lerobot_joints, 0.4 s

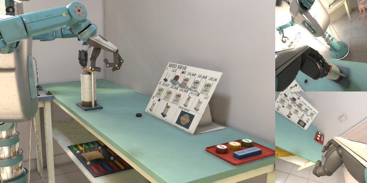R joints 77 95 -54 127 81 -71 35, 411 -401 1099, 0 0 -100, 100 1 0, 21, tips 16 21 106, 17 72 107, 6 44 74. L joints 89 70 -77 62 118 -112 -117, 407 493 1022, 1 0 -100, 45 89 0, 25, tips 14 -26 124, 24 -67 125, 6 -66 125. Torso joints 314. Base. Camera 251 -1492 1273, 24 95 -21, 97 -24 0
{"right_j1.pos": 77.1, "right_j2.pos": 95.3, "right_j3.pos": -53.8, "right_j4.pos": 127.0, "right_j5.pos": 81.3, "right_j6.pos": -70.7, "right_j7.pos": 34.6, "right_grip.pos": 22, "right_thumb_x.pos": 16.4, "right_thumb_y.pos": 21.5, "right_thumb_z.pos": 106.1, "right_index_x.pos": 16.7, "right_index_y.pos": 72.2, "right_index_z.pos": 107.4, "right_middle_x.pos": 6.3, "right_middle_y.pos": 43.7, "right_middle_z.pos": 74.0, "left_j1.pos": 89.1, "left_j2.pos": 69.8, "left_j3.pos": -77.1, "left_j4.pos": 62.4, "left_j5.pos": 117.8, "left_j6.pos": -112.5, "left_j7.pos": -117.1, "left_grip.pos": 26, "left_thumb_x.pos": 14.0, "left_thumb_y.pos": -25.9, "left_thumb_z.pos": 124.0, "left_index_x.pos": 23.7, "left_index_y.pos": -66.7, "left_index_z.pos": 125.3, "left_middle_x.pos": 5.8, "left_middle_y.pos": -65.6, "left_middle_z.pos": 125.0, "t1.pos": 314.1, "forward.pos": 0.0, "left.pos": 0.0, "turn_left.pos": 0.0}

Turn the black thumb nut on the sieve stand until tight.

{"right_j1.pos": 77.1, "right_j2.pos": 95.4, "right_j3.pos": -53.8, "right_j4.pos": 127.1, "right_j5.pos": 81.3, "right_j6.pos": -70.8, "right_j7.pos": 34.7, "right_grip.pos": 23, "right_thumb_x.pos": 16.0, "right_thumb_y.pos": 20.9, "right_thumb_z.pos": 106.9, "right_index_x.pos": 16.0, "right_index_y.pos": 72.3, "right_index_z.pos": 107.3, "right_middle_x.pos": 6.3, "right_middle_y.pos": 43.7, "right_middle_z.pos": 74.1, "left_j1.pos": 88.2, "left_j2.pos": 71.8, "left_j3.pos": -76.6, "left_j4.pos": 63.8, "left_j5.pos": 119.4, "left_j6.pos": -109.4, "left_j7.pos": -111.6, "left_grip.pos": 33, "left_thumb_x.pos": 13.7, "left_thumb_y.pos": -23.2, "left_thumb_z.pos": 124.2, "left_index_x.pos": 23.6, "left_index_y.pos": -70.6, "left_index_z.pos": 125.4, "left_middle_x.pos": 5.6, "left_middle_y.pos": -69.5, "left_middle_z.pos": 125.2, "t1.pos": 314.1, "forward.pos": 0.0, "left.pos": 0.1, "turn_left.pos": 0.0}
